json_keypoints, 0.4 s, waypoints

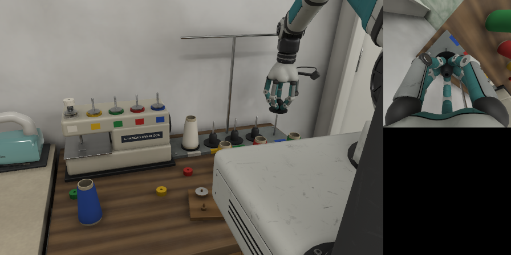R 719 -236 135, -1 0 -100, 11 99 0, 20, tips 0 -18 146, 16 -5 146, 10 15 146, -11 15 146, -17 -5 146. Base. Camera -156 340 524, 86 -26 -44, -28 -96 2
{"arm": {"points": [719.6, -236.6, 254.8, 716.3, -256.4, 134.8, 720.7, -216.2, 134.9], "thumb": [0.0, -17.9, 145.7], "index": [15.6, -5.4, 146.1], "middle": [10.4, 14.5, 145.8], "ring": [-10.8, 15.4, 146.2], "little": [-17.4, -5.5, 146.5]}, "base": [0.0, 0.0, 0.000]}

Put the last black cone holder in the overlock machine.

{"arm": {"points": [721.2, -236.1, 250.7, 719.7, -248.9, 130.7, 722.6, -223.2, 130.7], "thumb": [0.0, -4.3, 137.9], "index": [-4.4, 3.6, 133.1], "middle": [-0.6, -3.3, 133.8], "ring": [0.4, -4.4, 133.2], "little": [4.4, 1.6, 132.7]}, "base": [0.1, 0.0, 0.000]}
